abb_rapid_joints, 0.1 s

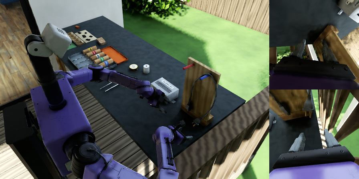R joints 71 57 85 114 0 61 64, 594 -185 91, 80 10 -59, 13 -99 0, 64. L joints 66 28 104 97 22 76 159, 604 7 128, 58 -29 -76, 79 42 44, 56. Torso joints 753. Base. Camera 55 -694 1053, 33 67 -66, 88 -48 -4
T_ROB_R: MoveAbsJ [71.1,56.5,84.8,114.0,-0.4,60.6,63.6], vmax, fine, tool0;
T_ROB_R: g_MoveTo 64.2;
T_ROB_L: MoveAbsJ [66.4,28.3,104.4,97.0,22.1,75.7,159.5], vmax, fine, tool0;
T_ROB_L: g_MoveTo 56.3;
Set_torso [753.4];
Set_base [0.0,0.0,0.0];

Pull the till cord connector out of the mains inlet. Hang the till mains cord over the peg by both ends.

T_ROB_R: MoveAbsJ [71.0,61.7,83.2,124.2,-5.0,66.3,64.7], vmax, fine, tool0;
T_ROB_L: MoveAbsJ [68.3,33.3,102.8,105.5,22.0,78.6,156.6], vmax, fine, tool0;
Set_base [-0.2,0.0,0.0];
